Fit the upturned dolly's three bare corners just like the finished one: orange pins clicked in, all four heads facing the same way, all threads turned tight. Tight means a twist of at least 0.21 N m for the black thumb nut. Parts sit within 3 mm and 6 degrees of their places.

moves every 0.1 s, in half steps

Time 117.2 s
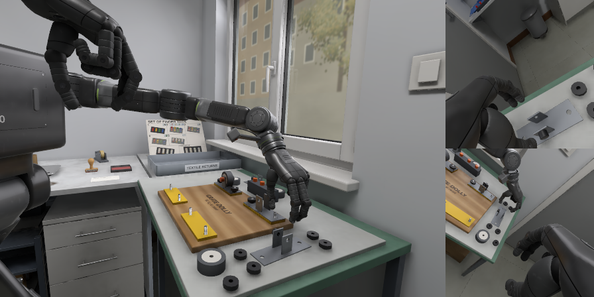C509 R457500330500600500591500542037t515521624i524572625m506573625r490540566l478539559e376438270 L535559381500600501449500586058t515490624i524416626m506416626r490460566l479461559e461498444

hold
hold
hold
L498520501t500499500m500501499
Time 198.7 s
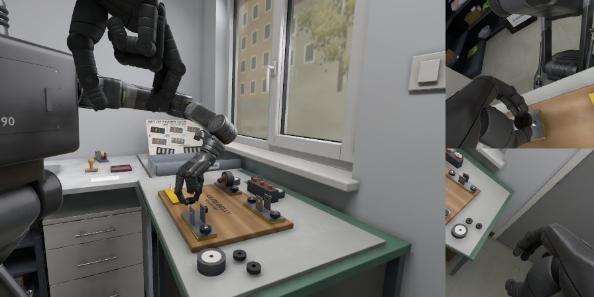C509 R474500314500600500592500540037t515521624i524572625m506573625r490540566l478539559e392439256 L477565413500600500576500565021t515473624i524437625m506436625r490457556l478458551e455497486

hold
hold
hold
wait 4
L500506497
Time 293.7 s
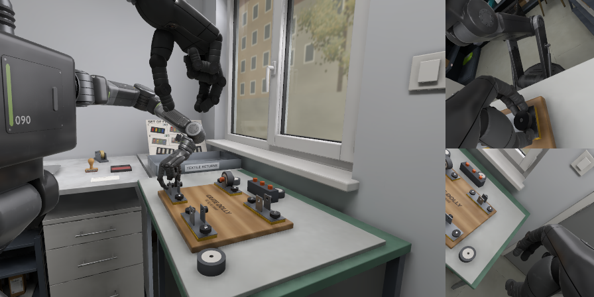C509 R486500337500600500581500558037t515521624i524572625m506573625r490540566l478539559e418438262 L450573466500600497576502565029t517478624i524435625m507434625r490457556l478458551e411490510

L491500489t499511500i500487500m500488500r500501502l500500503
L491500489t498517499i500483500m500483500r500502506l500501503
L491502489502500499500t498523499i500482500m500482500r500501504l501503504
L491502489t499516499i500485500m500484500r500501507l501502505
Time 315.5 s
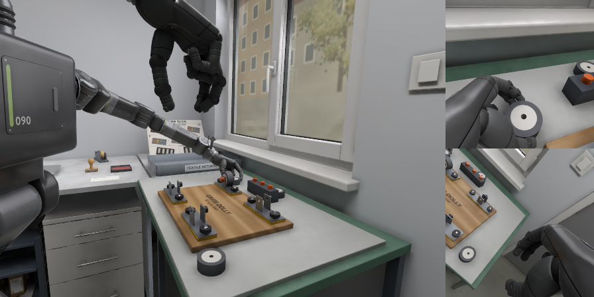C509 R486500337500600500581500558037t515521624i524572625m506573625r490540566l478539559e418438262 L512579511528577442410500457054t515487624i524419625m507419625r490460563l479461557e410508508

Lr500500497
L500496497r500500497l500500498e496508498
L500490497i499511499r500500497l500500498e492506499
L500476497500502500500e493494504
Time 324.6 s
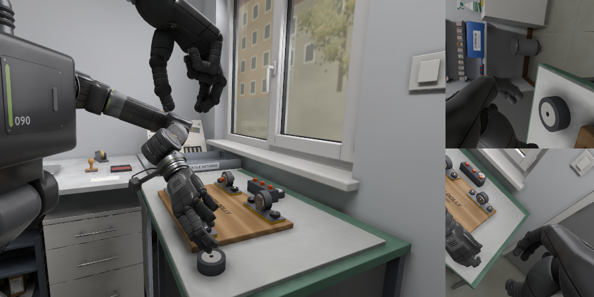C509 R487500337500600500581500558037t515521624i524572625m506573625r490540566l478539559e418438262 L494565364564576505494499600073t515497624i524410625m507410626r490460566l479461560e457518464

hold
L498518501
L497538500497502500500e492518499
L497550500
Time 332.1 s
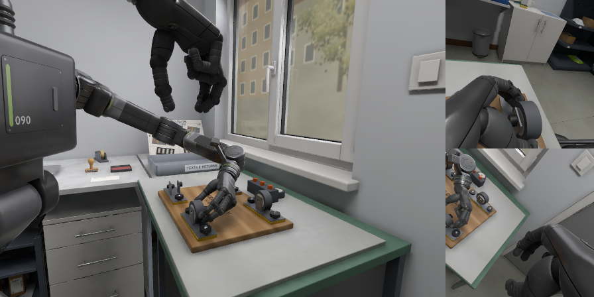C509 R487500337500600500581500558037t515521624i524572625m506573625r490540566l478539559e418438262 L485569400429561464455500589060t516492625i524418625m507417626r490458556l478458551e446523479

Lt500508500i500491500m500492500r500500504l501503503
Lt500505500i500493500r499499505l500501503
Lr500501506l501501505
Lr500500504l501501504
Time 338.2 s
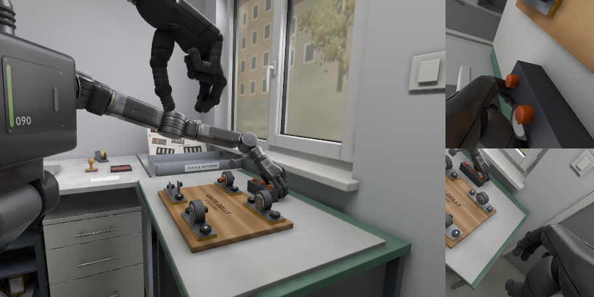C509 R487500337500600500581500558037t515521624i524572625m506573625r490540566l478539559e418438262 L553579472542588521456500590055t515491625i523420625m506421625r490460566l478461559e451517477

Lt501477497i499510499m500511498l501499497
Lt501477496i499512498m500513497r500500497
L497496500t501478497r500500497l500500498
L497494500r500500497l500500498
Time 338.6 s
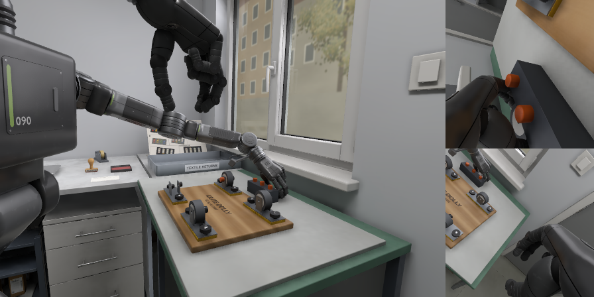C509 R487500337500600500581500558037t515521624i524572625m506573625r490540566l478539559e418438262 L553579472542588521456500590053t515489624i523421625m506421625r490460561l479460556e451517477

L497490500t501477497r500500497l500500498
L497476500
L499456498r500499497l500499498
L499430498e492464528
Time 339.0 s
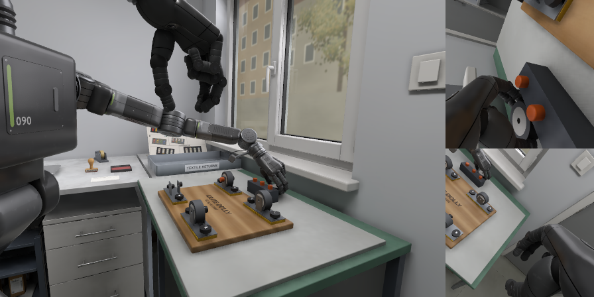C509 R487500337500600500581500558037t515521624i524572625m506573625r490540566l478539559e418438262 L553573472542588521456500590053t515489624i524421625m506421625r491460558l479459553e449515479

L496412498e492454533
L487406498497500505500r499499499l500499498e489452530
L478412496494500511500e492456525
L457432493488500523500
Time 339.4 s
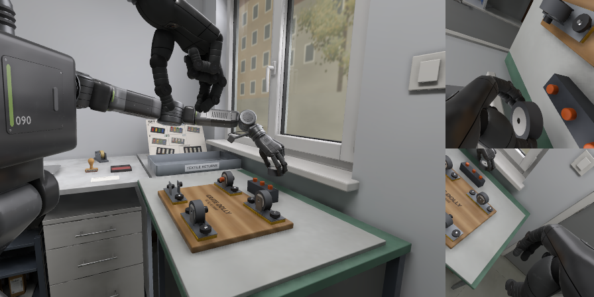C509 R487500337500600500581500558037t515521624i524572625m506573625r490540566l478539559e418438262 L550556471538591518456500590053t515489624i524421625m506421625r490459557l478458551e447505486

L433456487480500535500t500477497r500499499
L411478482475500548500
L394490481473500555500
L384496479472502559500
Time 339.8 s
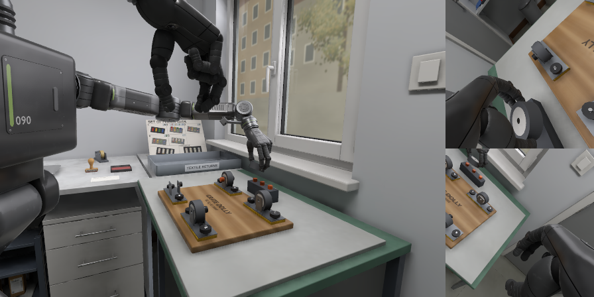C509 R487500337500600500581500558037t515521624i524572625m506573625r490540566l478539559e418438262 L529552468505600503456500590053t514489624i524421625m506421625r490458556l478458551e444502490

L381498478470502560500e477500520
L384500479469500559500e477504520
L384502479472500559500e474510519
L383504477470500560500e470516518
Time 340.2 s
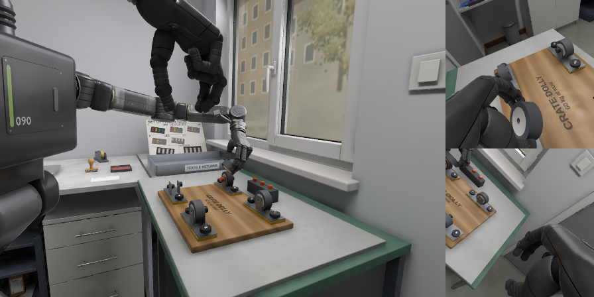C509 R487500337500600500581500558037t515521624i524572625m506573625r490540566l478539559e418438262 L504552463464592483457500590053t514489624i524421625m506421625r490458556l478458551e438503495

L383504477470500560500
L383504477470500560500
L381506476472500559500
L384506476472500556500
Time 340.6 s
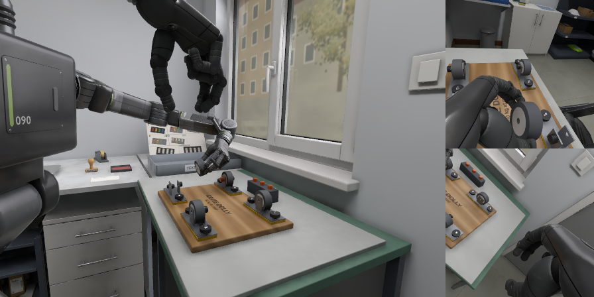C509 R487500337500600500581500558037t515521624i524572625m506573625r490540566l478539559e418438262 L479552458431564467457499590053t514489624i524421625m506421625r490458556l478458551e430507500

L388506478475500548500t502477497r500499499e448512526
L404502480484500530500
L426502485
L454510489
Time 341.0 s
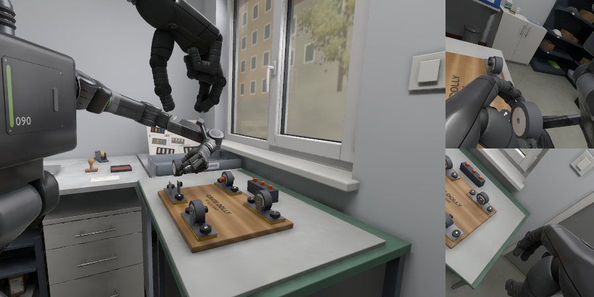C509 R486500337500600500581500558037t515521624i524572625m506573625r490540566l478539559e418438262 L460553455421548462457500590053t514489624i524421625m506421625r490457556l478458551e419508505

L478520493
L493516495
hold
hold
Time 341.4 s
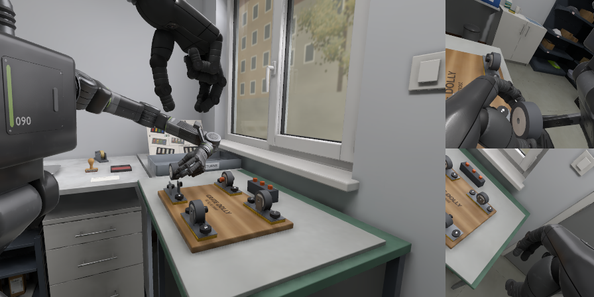C509 R486500337500600500581500558037t515521624i524572625m506573625r490540566l478539559e418438262 L459556454421548462457500590053t514489624i524421625m506421625r490457556l478458551e417508506

hold
Lt503477497
hold
hold
L502496499
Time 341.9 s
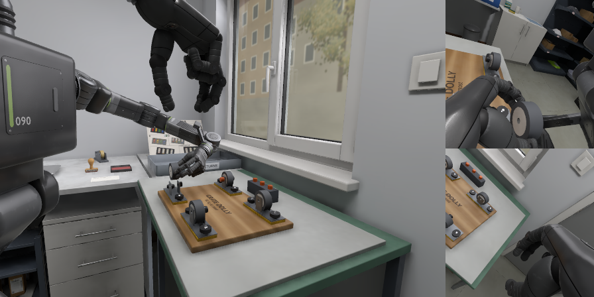C509 R486500337500600500581500558037t515521624i524572625m506573625r490540566l478539559e418438262 L459556454421548462457500590053t515490624i524421625m506422625r490457556l478458551e417508506

hold
hold
hold
L499508498500500503500
L500516497500502503500
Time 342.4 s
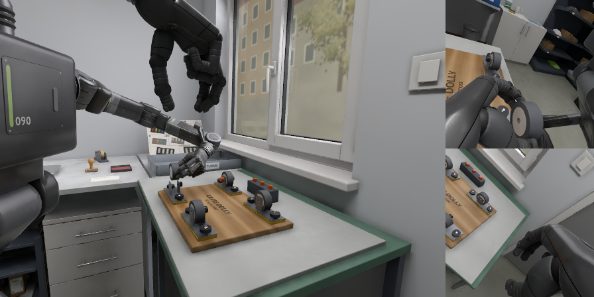C509 R486500337500600500581500558037t515521624i524572625m506573625r490540566l478539559e418438262 L459557454420547462457500590053t515490624i524421625m506422625r490457556l478458551e418508506

L500520497
L500520497
L499524498
L499526498
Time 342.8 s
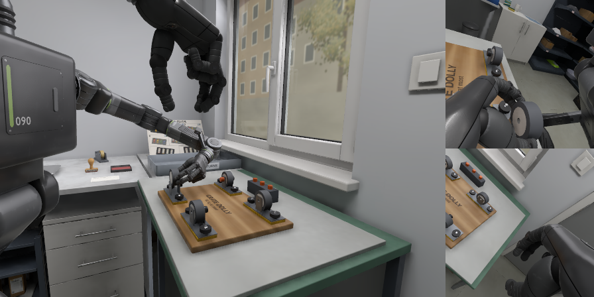C509 R486500337500600500581500558037t515521624i524572625m506573625r490540566l478539559e418438262 L459562454420546463458500591053t515490624i524421625m506422625r490457556l478458551e419511504

L499528498
L499530498
L499528498
L499524498
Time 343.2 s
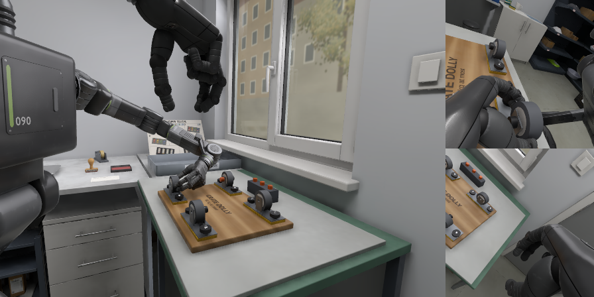C509 R486500337500600500581500558037t515521624i524572625m506573625r490540566l478539559e418438262 L459568454420546462458500591053t515490624i524421625m506422625r490457556l478458551e421514503

L499514498
hold
Lt499476497m500511498
hold
Lt499482498i499508499m500508498
Lt500494500i500503500m500503500
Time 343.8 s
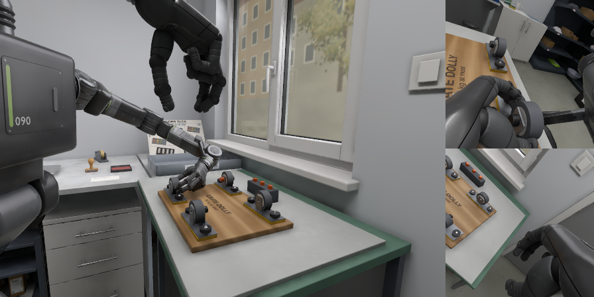C509 R486500337500600500581500558037t515521624i524572625m506573625r490540566l478539559e418438262 L459569454420546462458500591055t517490625i524421625m506421626r490457556l478458551e421515502

Lt500501500i500499500m500499500
Lt500501500i500499500m500499500
Lt500502500i500498500m500498500
Lt500502500i500498500m500498500
Lt500505500i499494500m500493500r500501501l500501501
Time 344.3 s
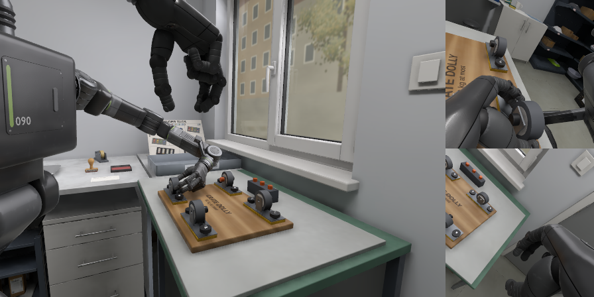C509 R486500337500600500581500558037t515521624i524572625m506573625r490540566l478539559e418438262 L459569454420546463458500591060t517493625i524418625m506419626r490457556l478458551e421515502

Lt499507500i499491500m500490500r500501502
Lt499504500r500501505l501502505
Lt499501500i500496500r500501504l500501504
Lt499499500m500495500r500501507l501501506
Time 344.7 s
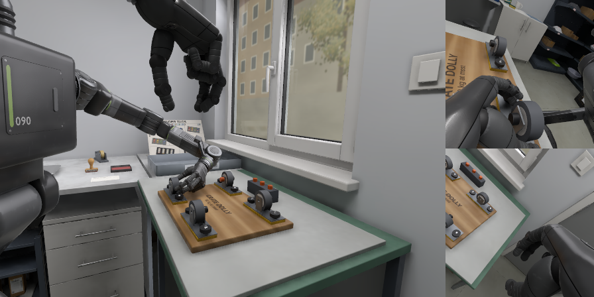C509 R486500337500600500581500558037t515521624i524572625m506573625r490540566l478539559e418438262 L459569454420546463458500591072t516498625i523410625m506413626r490459560l478460555e421515502

Lm500495500
Lt499499500m500494500r500501504l501501503
Lm500493499r500500502
Ll500500501
L503496497m500492499
L507486499m500492500
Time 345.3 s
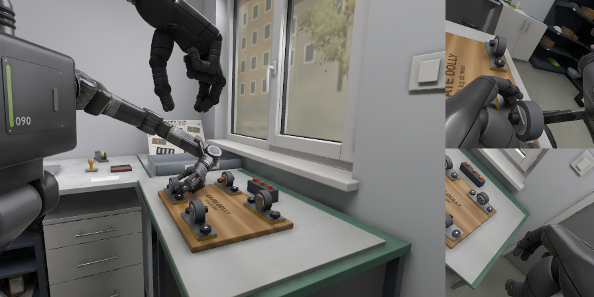C509 R486500337500600500581500558037t515521624i524572625m506573625r490540566l478539559e418438262 L459569454420546463458500591071t515497625i523410625m506412625r490459566l479461559e421515502

L515474503m500492500
L518462506m500498500
L514454507m500503501e504480505
L501448502m500504501e494472511
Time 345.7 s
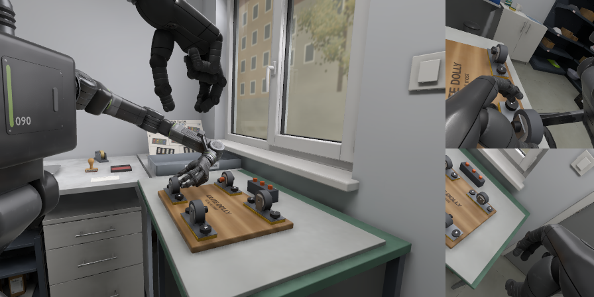C509 R487500337500600500581500558037t515521624i524572625m506573625r490540566l478539559e418438262 L462563455420547463458500591074t515497625i523410625m506406625r490459566l479461559e422513502

L488448495m500503500
L482454489m500502500
L484462490
L490476495
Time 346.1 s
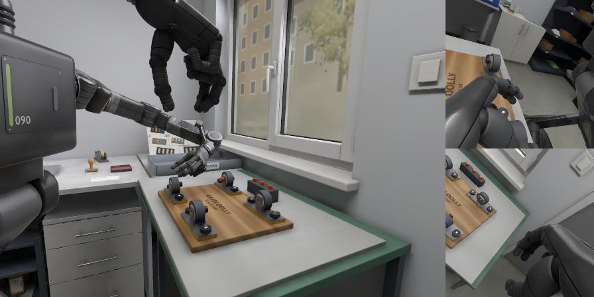C509 R486500337500600500581500558037t515521624i524572625m506573625r490540566l478539559e418438262 L459553454420547463458500591072t515497625i523410625m506409625r490459566l479461559e418508505

hold
hold
hold
Li500499500m500501500
Lt500504500i498495500m499513497
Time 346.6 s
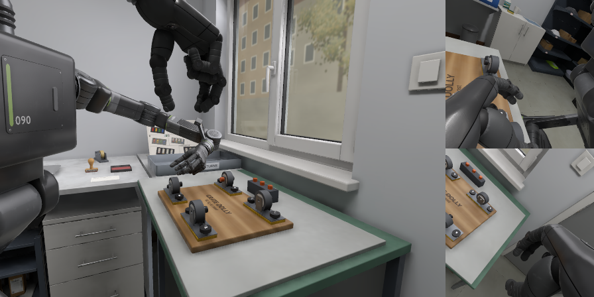C509 R486500337500600500581500558037t515521624i524572625m506573625r490540566l478539559e418438262 L459552454420547463458500591072t515497625i523410625m506410625r490459566l479461559e418507506

Lt500509500i495490500m499534482
Lt500513499i493487499m500541463
Lt500511498i494490498m501531455
hold
